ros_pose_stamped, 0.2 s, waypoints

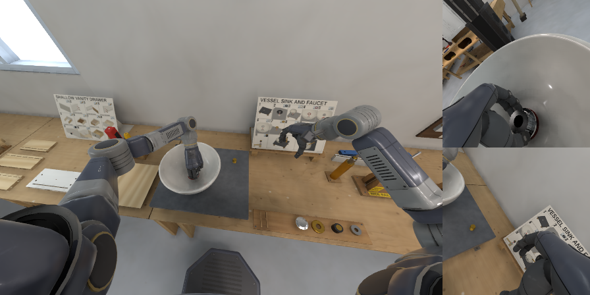R 518 -208 1103, 0 0 -100, 88 48 0, 70, tips 15 4 125, 23 89 126, 6 89 125, -10 40 66, -21 39 60. L 473 195 909, 0 -1 -100, 94 34 -1, 34, tips 17 -22 124, 24 -71 126, 5 -70 125, -10 -43 56, -22 -42 51. Base. Camera 112 9 1539, 65 8 -76, 13 -99 0
right_pose: {position: {x: 0.5178, y: -0.2079, z: 1.1030}, orientation: {x: -0.511, y: -0.859, z: 0.000, w: 0.002}}
right_gripper: {position: 0.0697}
right_thumb: {thumb_x: 0.0151, thumb_y: 0.0044, thumb_z: 0.1246}
right_index: {index_x: 0.0234, index_y: 0.0891, index_z: 0.1257}
right_middle: {middle_x: 0.0063, middle_y: 0.0893, middle_z: 0.1250}
right_ring: {ring_x: -0.0099, ring_y: 0.0401, ring_z: 0.0663}
right_little: {little_x: -0.0213, little_y: 0.0393, little_z: 0.0597}
left_pose: {position: {x: 0.4731, y: 0.1950, z: 0.9092}, orientation: {x: 0.573, y: 0.819, z: -0.004, w: 0.000}}
left_gripper: {position: 0.0336}
left_thumb: {thumb_x: 0.0174, thumb_y: -0.0218, thumb_z: 0.1243}
left_index: {index_x: 0.0238, index_y: -0.0712, index_z: 0.1257}
left_middle: {middle_x: 0.0053, middle_y: -0.0697, middle_z: 0.1253}
left_ring: {ring_x: -0.0100, ring_y: -0.0435, ring_z: 0.0557}
left_little: {little_x: -0.0222, little_y: -0.0416, little_z: 0.0508}
base: {forward: 0.0000, left: 0.0000, turn_left: 0.000}

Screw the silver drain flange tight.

right_pose: {position: {x: 0.5177, y: -0.2077, z: 1.1031}, orientation: {x: -0.511, y: -0.859, z: -0.001, w: 0.002}}
right_thumb: {thumb_x: 0.0152, thumb_y: 0.0042, thumb_z: 0.1245}
right_index: {index_x: 0.0234, index_y: 0.0893, index_z: 0.1257}
right_middle: {middle_x: 0.0062, middle_y: 0.0894, middle_z: 0.1250}
right_ring: {ring_x: -0.0099, ring_y: 0.0401, ring_z: 0.0664}
right_little: {little_x: -0.0210, little_y: 0.0395, little_z: 0.0598}
left_pose: {position: {x: 0.4732, y: 0.1954, z: 0.9097}, orientation: {x: 0.566, y: 0.824, z: -0.001, w: 0.003}}
left_gripper: {position: 0.0362}
left_thumb: {thumb_x: 0.0184, thumb_y: -0.0198, thumb_z: 0.1243}
left_index: {index_x: 0.0228, index_y: -0.0732, index_z: 0.1257}
left_middle: {middle_x: 0.0053, middle_y: -0.0717, middle_z: 0.1253}
left_ring: {ring_x: -0.0101, ring_y: -0.0436, ring_z: 0.0555}
left_little: {little_x: -0.0224, little_y: -0.0416, little_z: 0.0498}
base: {forward: 0.0001, left: 0.0000, turn_left: 0.000}
